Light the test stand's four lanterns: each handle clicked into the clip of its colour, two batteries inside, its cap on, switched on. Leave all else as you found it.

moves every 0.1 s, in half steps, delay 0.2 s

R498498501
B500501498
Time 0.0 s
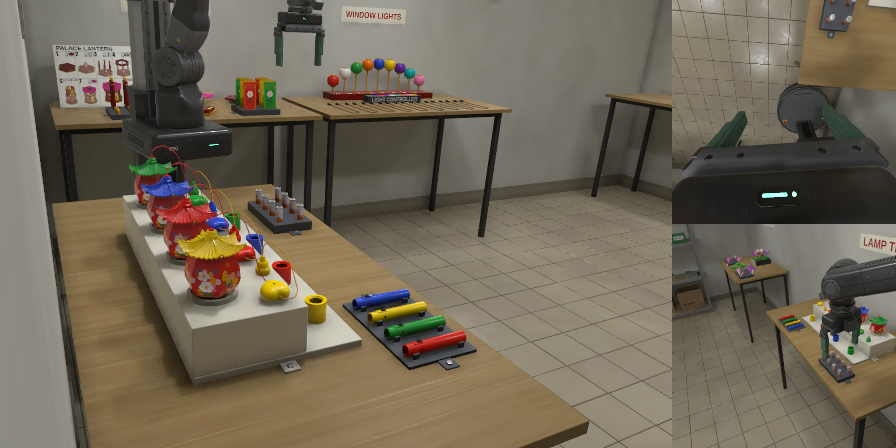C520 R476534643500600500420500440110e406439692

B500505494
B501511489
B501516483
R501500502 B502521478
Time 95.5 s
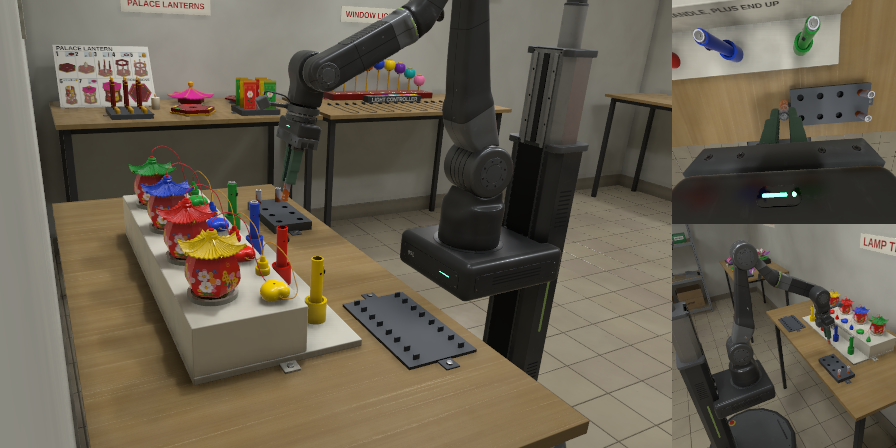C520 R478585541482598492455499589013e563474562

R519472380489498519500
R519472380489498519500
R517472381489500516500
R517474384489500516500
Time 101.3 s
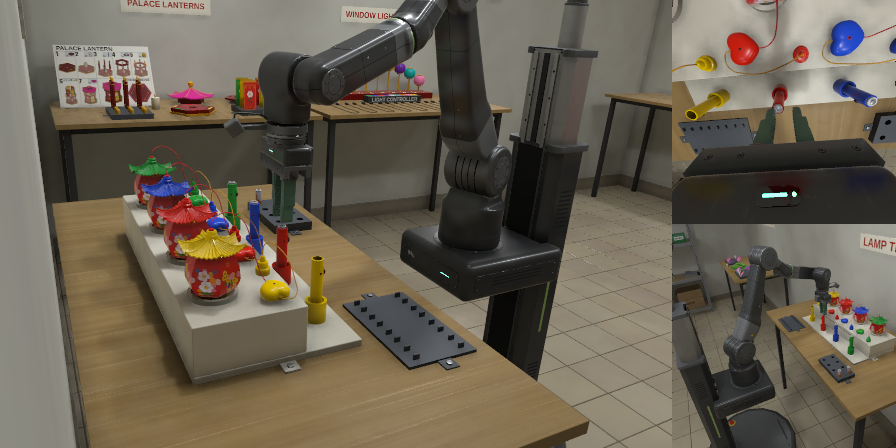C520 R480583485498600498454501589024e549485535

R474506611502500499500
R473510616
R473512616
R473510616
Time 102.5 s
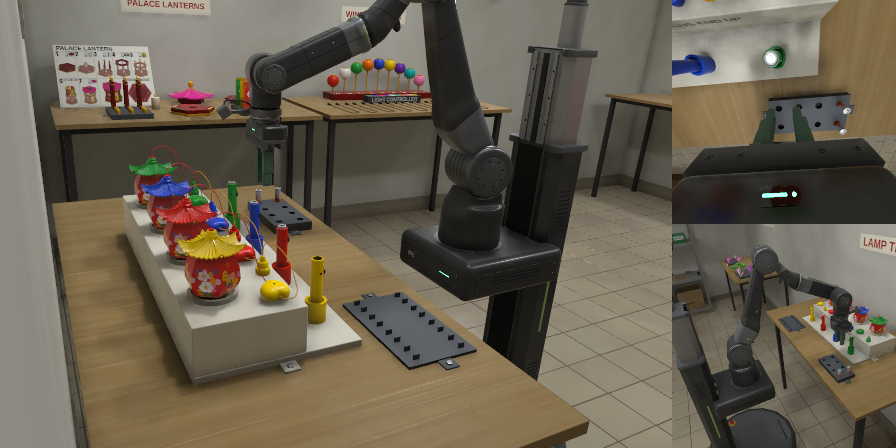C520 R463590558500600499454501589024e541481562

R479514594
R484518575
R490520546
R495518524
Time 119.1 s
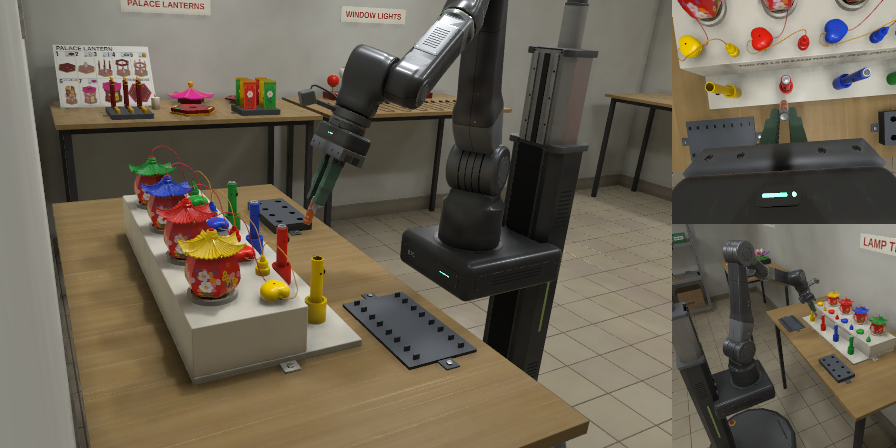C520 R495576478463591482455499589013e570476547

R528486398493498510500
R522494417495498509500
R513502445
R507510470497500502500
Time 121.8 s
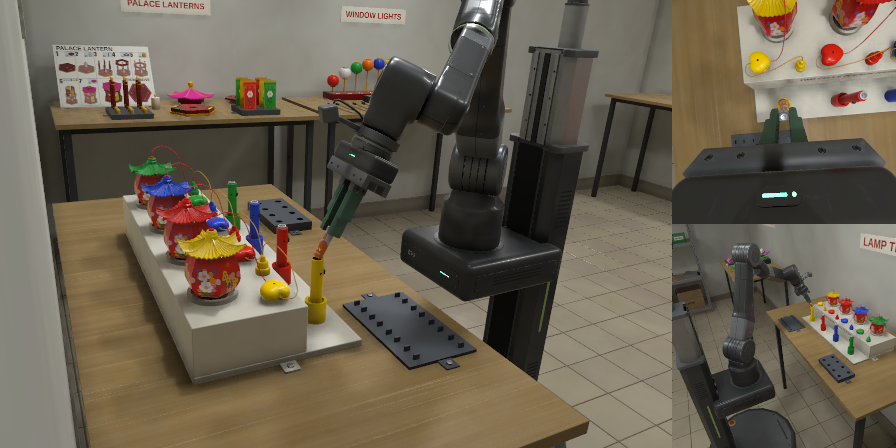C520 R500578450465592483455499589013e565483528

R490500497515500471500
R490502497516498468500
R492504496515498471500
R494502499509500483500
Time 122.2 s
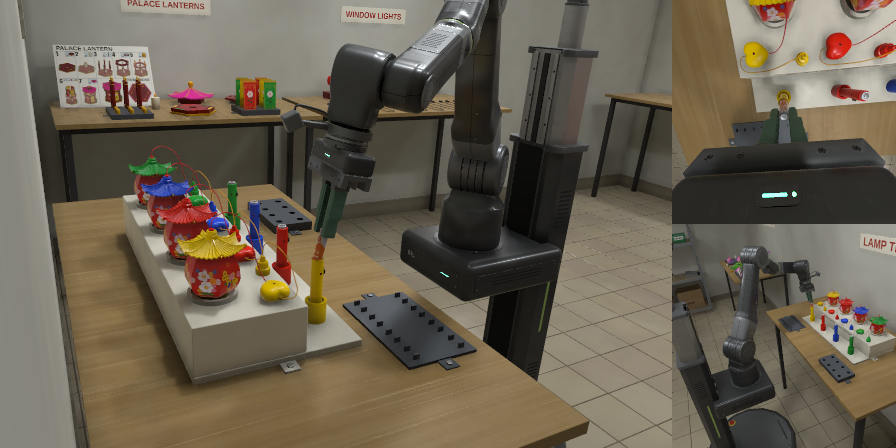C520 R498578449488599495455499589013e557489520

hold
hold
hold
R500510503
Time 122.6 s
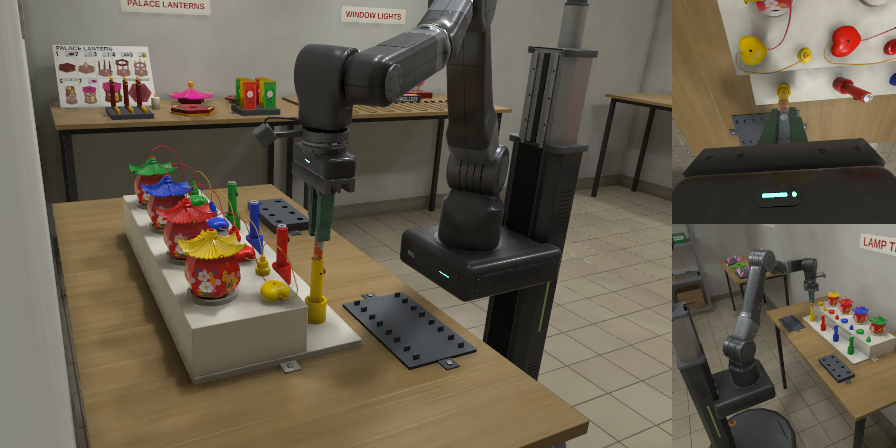C520 R497579449499600500454499589013e554492517

R498520501
R498528501
R498526501500500500511
R500520503
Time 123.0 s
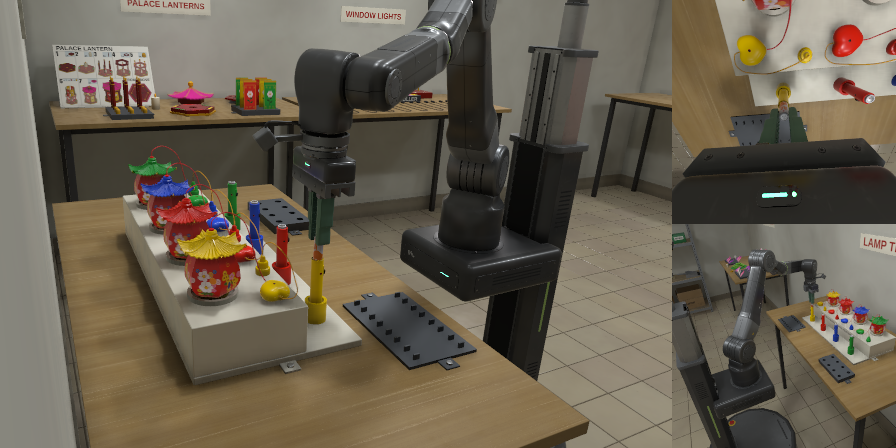C520 R497582449499600500454499589013e553493516

R500512503
hold
hold
hold
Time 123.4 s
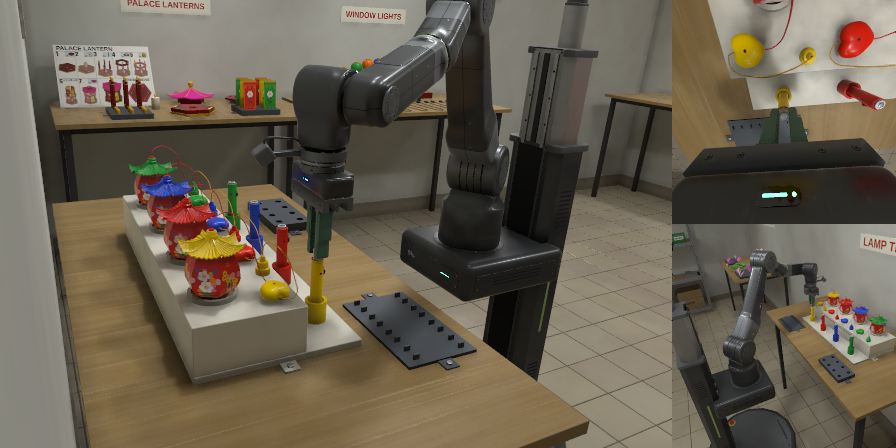C520 R496586449499600500454499589013e553494515

hold
hold
hold
hold
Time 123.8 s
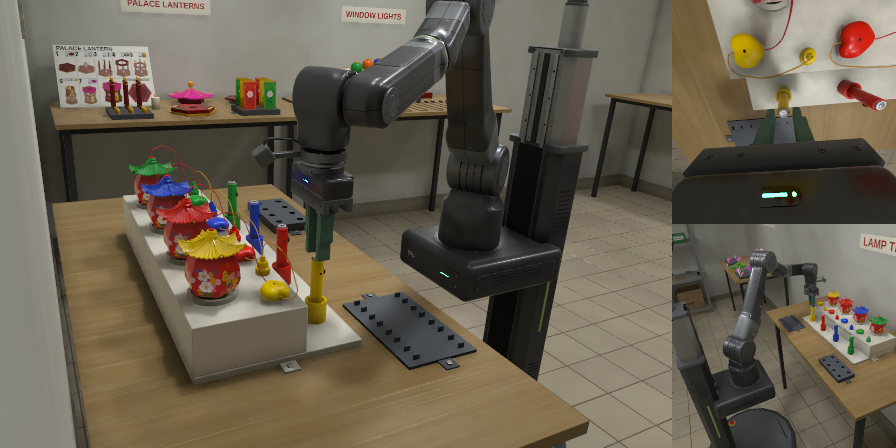C520 R496586449499600500454499589024e553494515

hold
R501490502
R500480503500496500500
R492474503500486500500
R482476503500476500500
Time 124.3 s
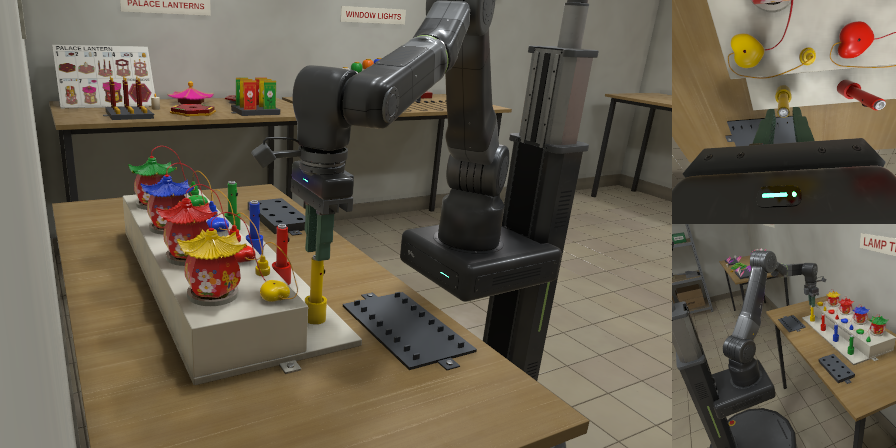C520 R496585448499600500454499589024e553494515

R474484502500464500500
R470490503500456500506
R467496503500452500500
R467496503499450498500
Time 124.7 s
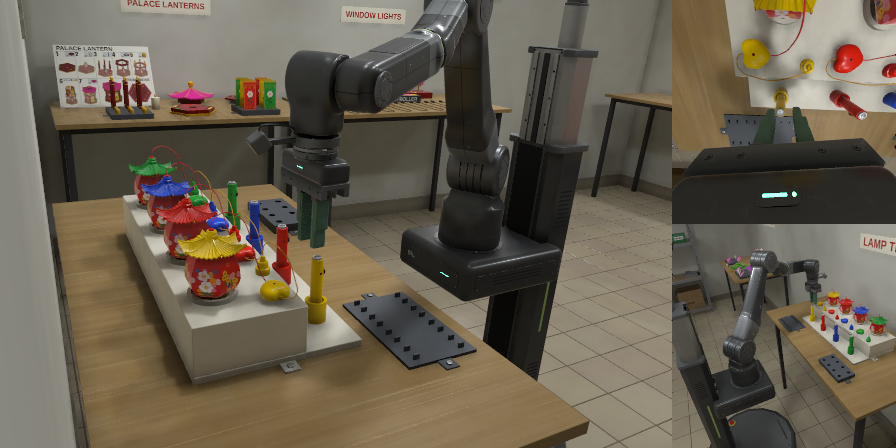C520 R493581449499600500439499580024e551494515

R467496503500450500500
R468496504500450500500
R467496503500450500500
R467496503500450500500
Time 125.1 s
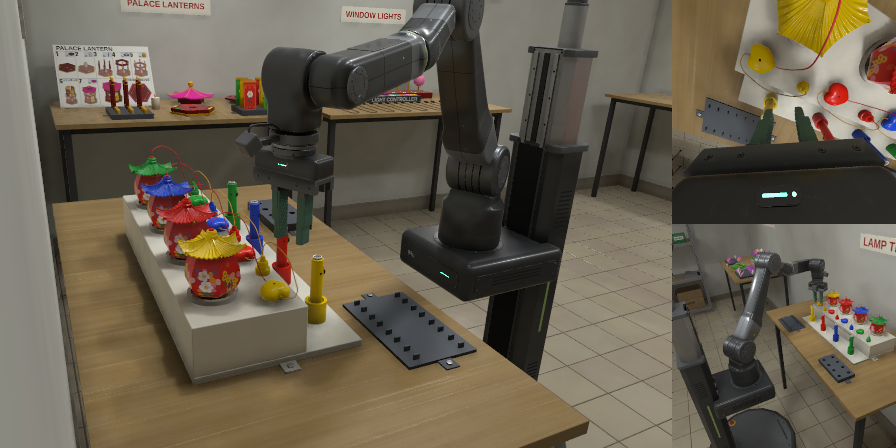C520 R484580449499600500412499548030e546498514

R470500503500454500500
R475502504500462500500
R484510502500474500500
R492518503500486500500
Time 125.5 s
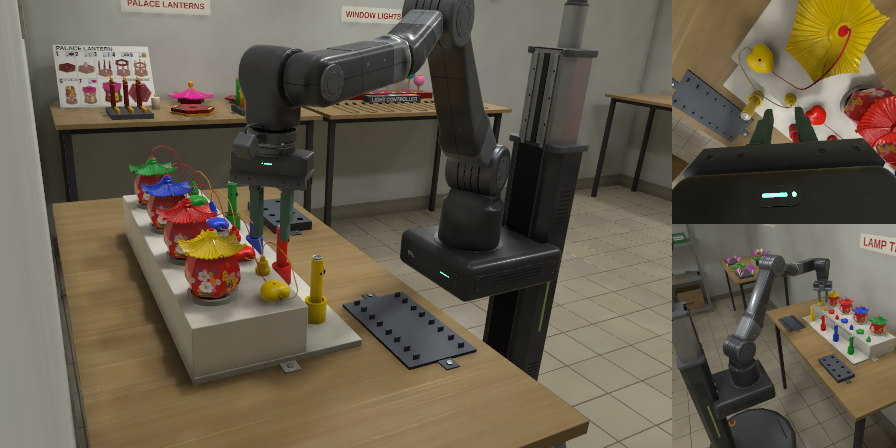C520 R478580449500600500401500514030e542501512

R497516502
R500510503
hold
hold
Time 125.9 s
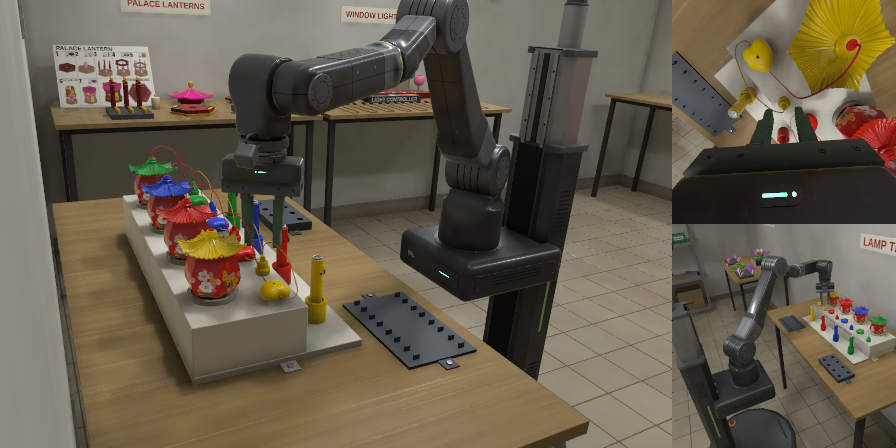C520 R476584449500600500400500505030e541502511

hold
R501514502
R501530502
R500538503
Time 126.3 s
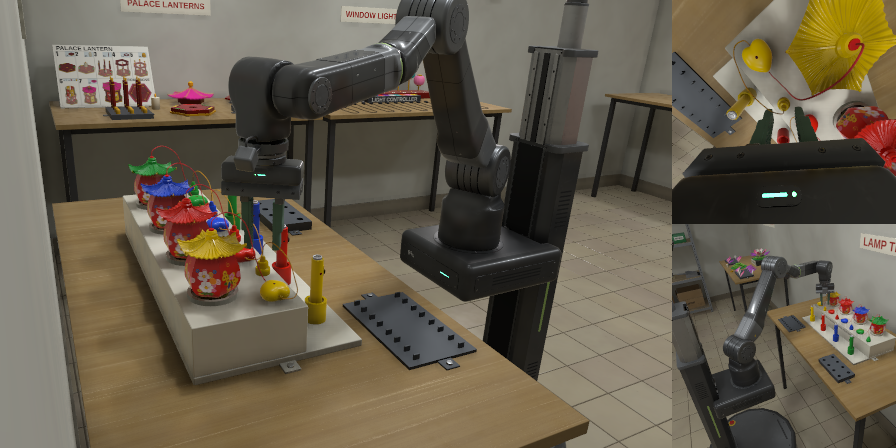C520 R476585449500600500400500505030e541502511

R500532503500500500470
R502520503
R501508502
hold
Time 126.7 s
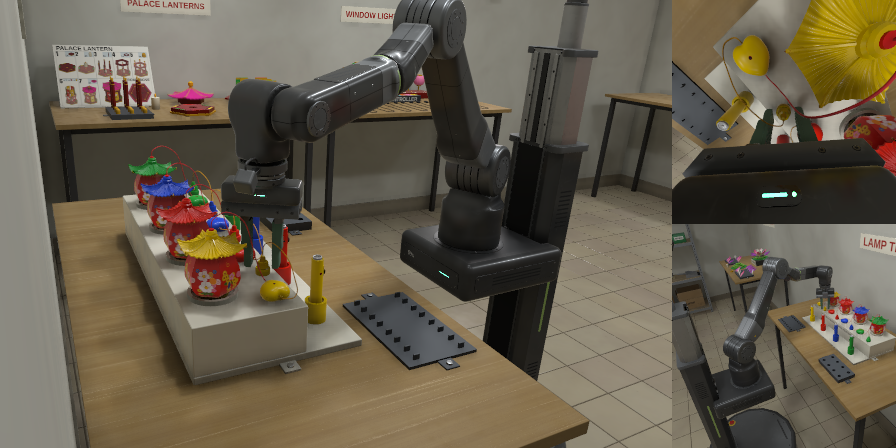C520 R476592449500600500400500505030e540504510

R500500503
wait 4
R502494503
R507484502
R526466500508500501500
R550454499517500499500
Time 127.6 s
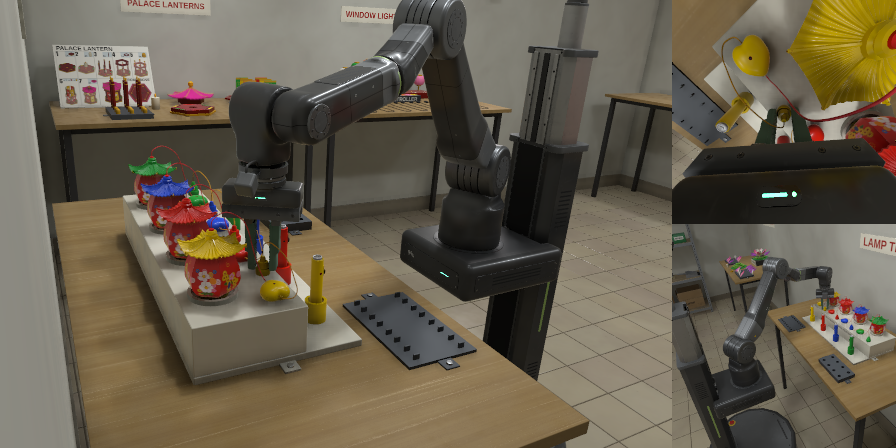C520 R476592449500600500400500505021e540504510

R575450496527500499500
R586456494533500497500
R570476496526500498500
R543496500517500499500
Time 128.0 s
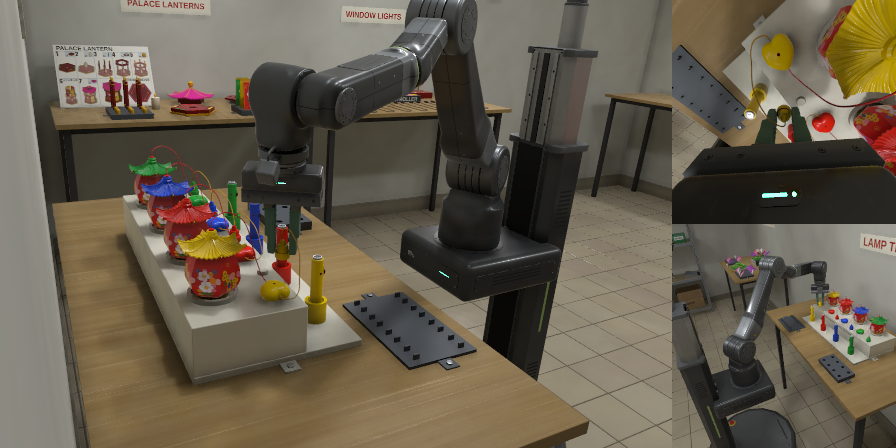C520 R486584448500599512400500505021e545502508

R520506503
R507508502
hold
R500500503
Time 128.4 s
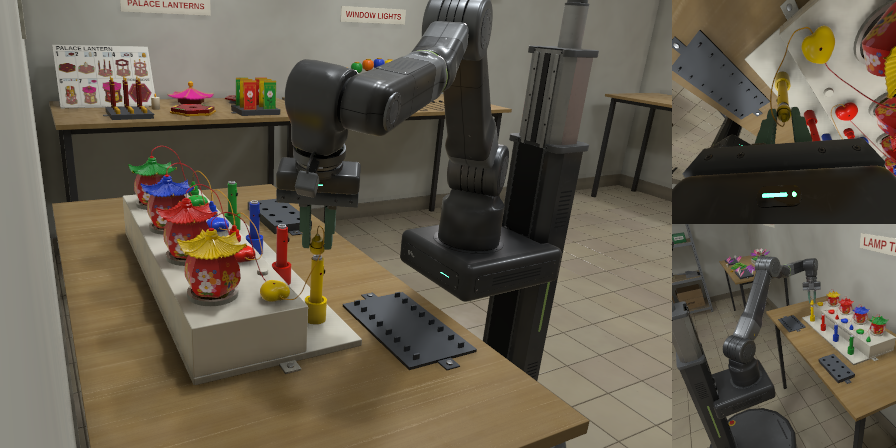C520 R496582447501597526400500505021e550504504

hold
hold
R500504503502500499508
R500508503
R500510503
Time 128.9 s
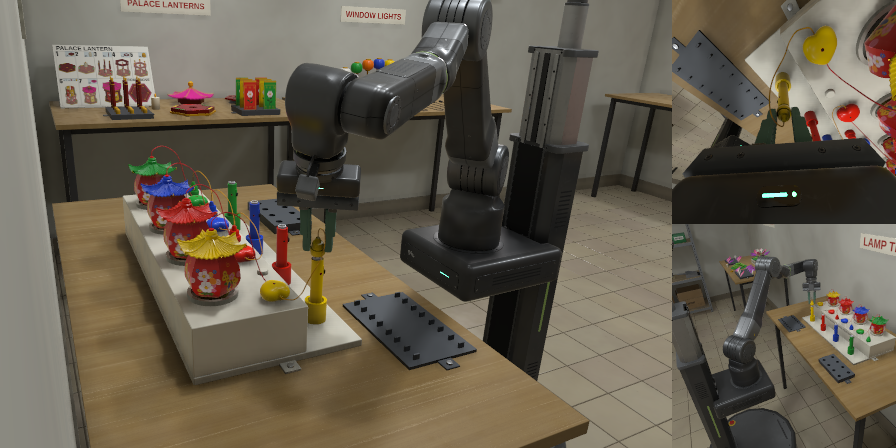C520 R496583447501597526400500505021e550504504

R501506504
R502504506
R502502509498500501508
R500500507486500501500
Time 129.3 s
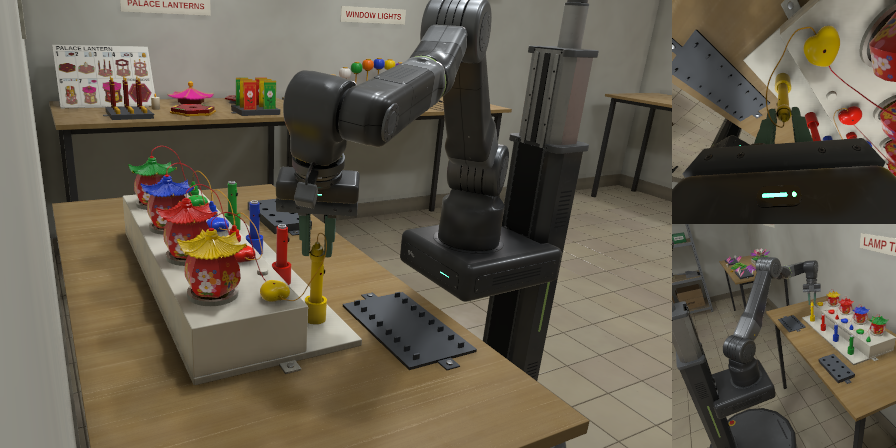C520 R496585448502596527400500505021e550505503

R500500507471500502500
R502500506466500501500
R502500503468500502500
R501502502480500500500
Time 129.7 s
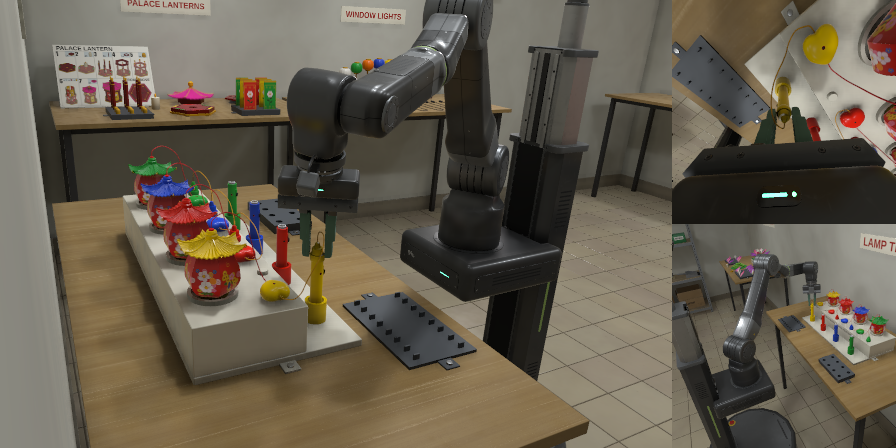C520 R496586449500600510400500505022e551497511

hold
hold
hold
R500504503498500501490
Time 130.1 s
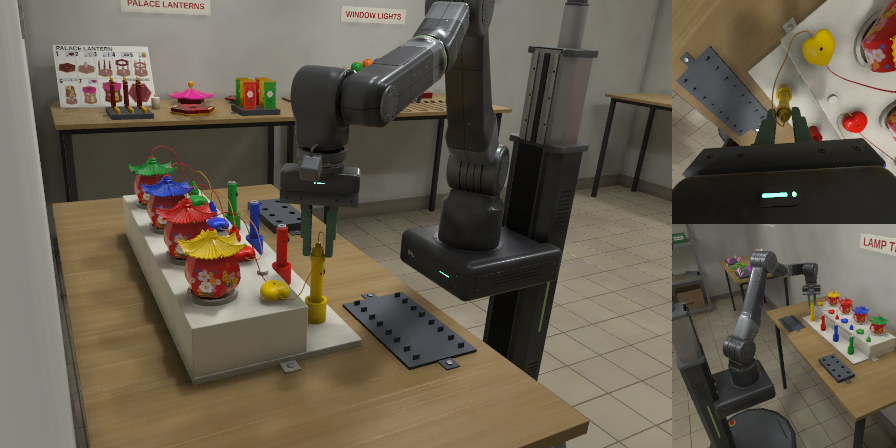C520 R496586449500600501400500505022e552495514

R500508503
R502512503
R501516502
R501520502
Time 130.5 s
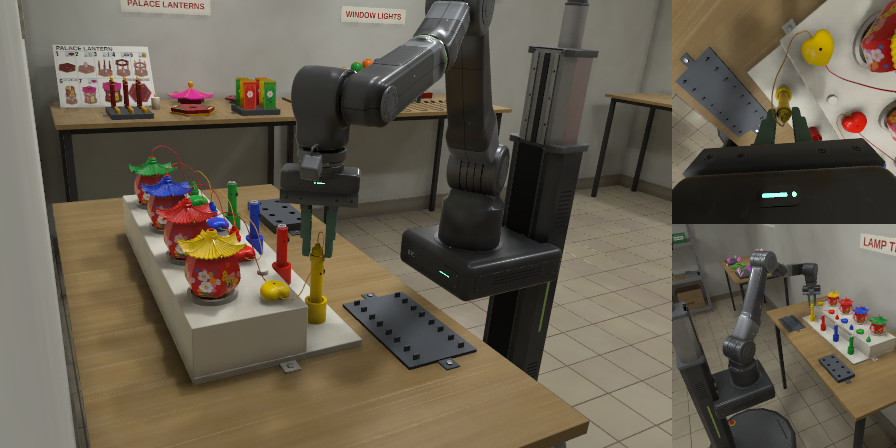C520 R496586449500600500400500505022e552494515

R500522503
hold
hold
hold
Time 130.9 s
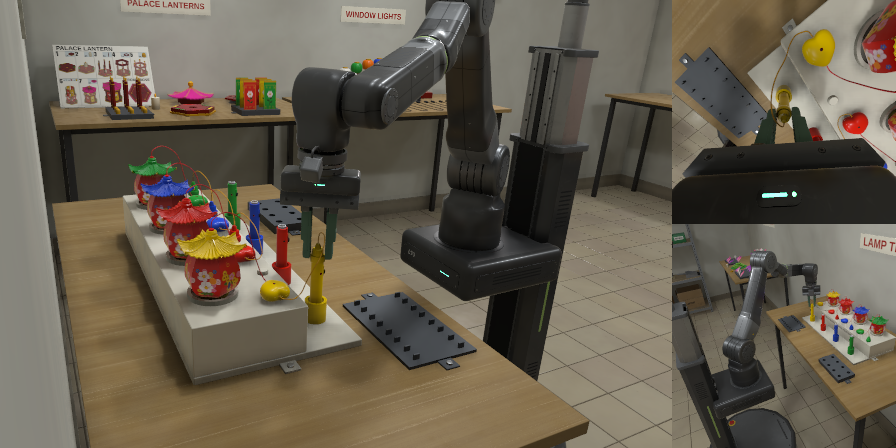C520 R496587448500600500400500505021e552495514

hold
R500516503503500500511
R500510503
R501508504
R501504504
R501492502
R501488502
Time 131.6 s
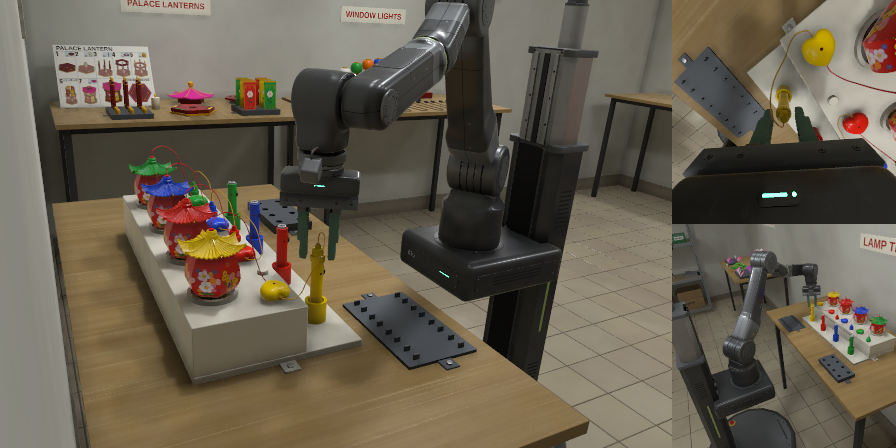C520 R496588449500600501400500505032e552495514

R501492502
hold
hold
hold
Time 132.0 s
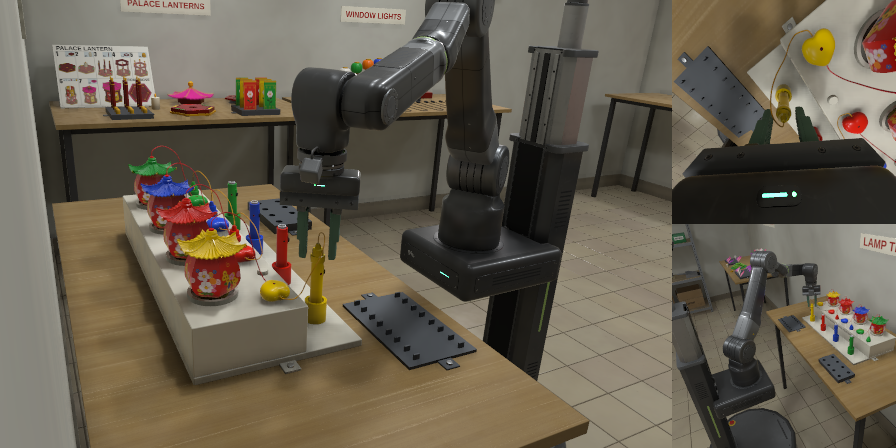C520 R496586448499600501400499505032e552495514

R501488504
R500476503
R495460506
R485452517
R464456535
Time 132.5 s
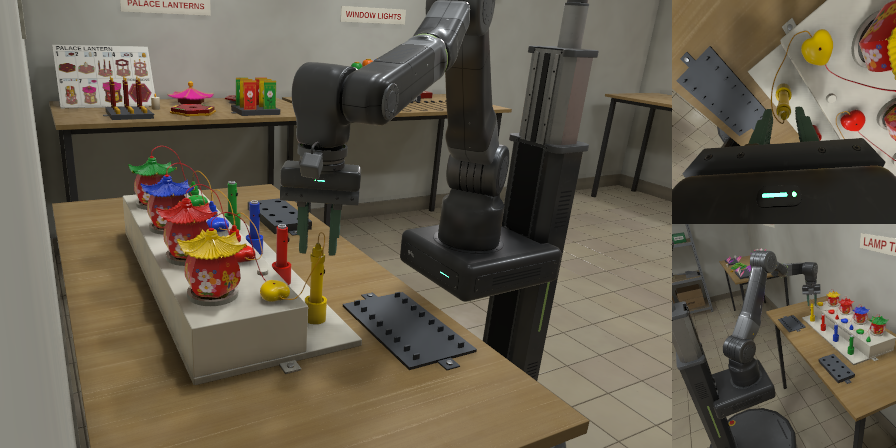C520 R496583449499600501400499505032e553494516

R442470552499500498497
R424488566
R416502572
R414512576
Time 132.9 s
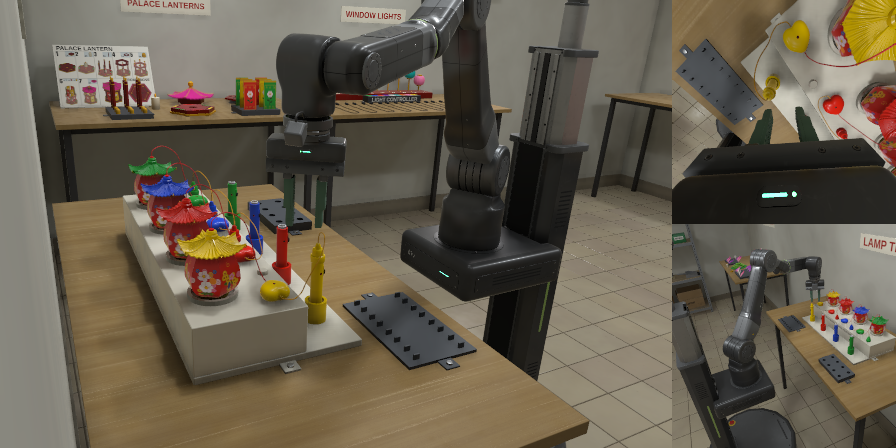C520 R489576455500600501400500505032e550492520

R414516576
R422516570498500501500
R434518558
R456522541
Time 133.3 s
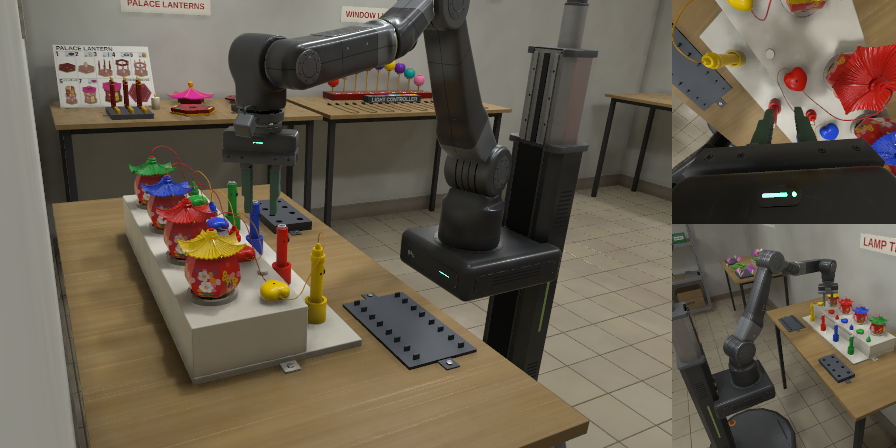C520 R468578473501600500400500505029e539494526

R477524523
R493518508
R500510503
R501504502
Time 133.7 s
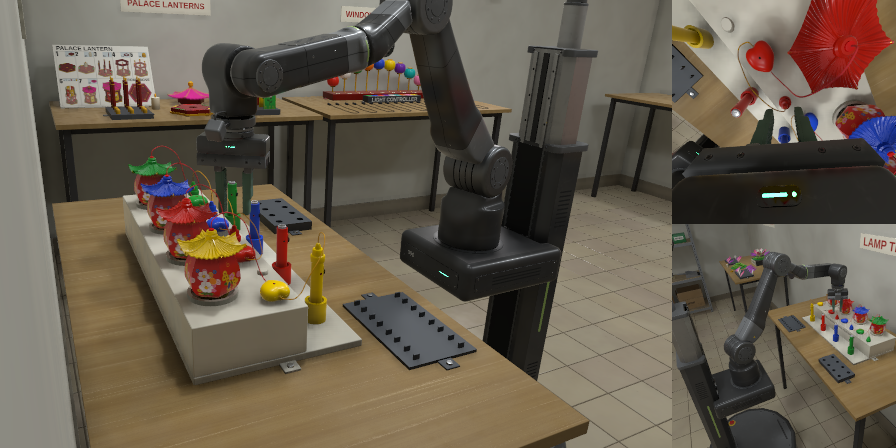C520 R460583481500600500400500505029e535496527

hold
hold
hold
hold
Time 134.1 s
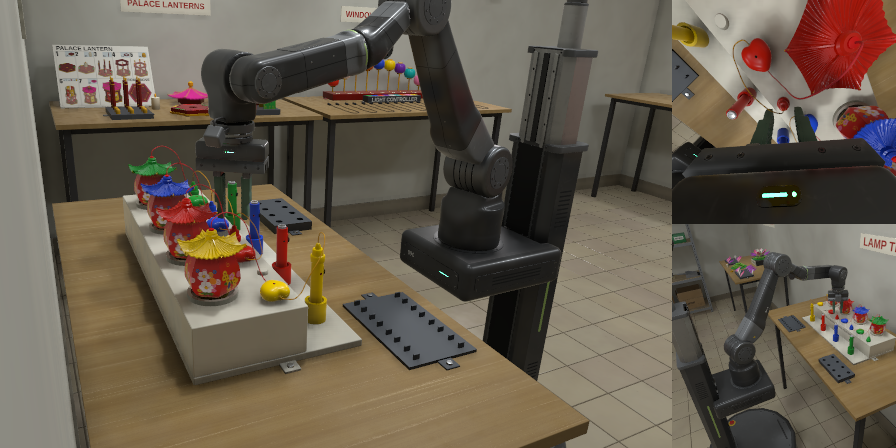C520 R460584481500600500400500505029e535496527

hold
R503498500
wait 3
R501516502
R501530502
R501538502
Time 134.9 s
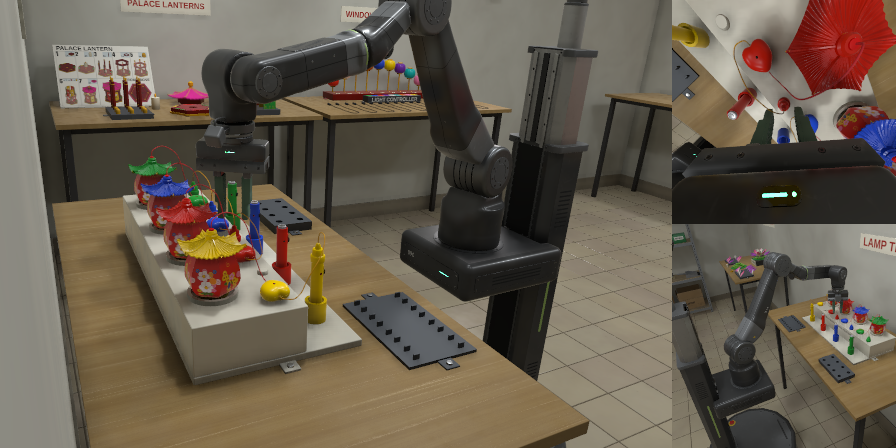C520 R460585480500600500400500505029e534496527

R501534502500500500471
R501520502
R501506502
R501500502
